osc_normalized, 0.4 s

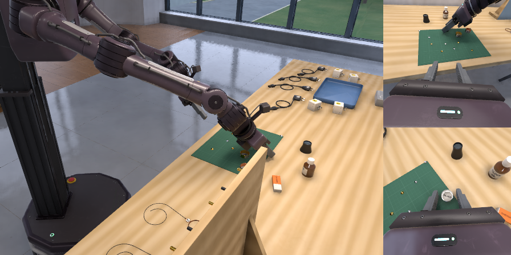R 773 -392 19, 64 23 -73, 34 -94 0, 45. L 614 -198 52, 52 -69 -50, -80 -60 0, 45. Camera 451 -1196 602, 8 85 -52, 100 -9 1

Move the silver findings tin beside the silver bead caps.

[0.000, 0.000, 0.000, 0.000, 0.000, 0.000, 0.53, 0.000, 0.000, 0.000, 0.000, 0.000, 0.000, 0.18]
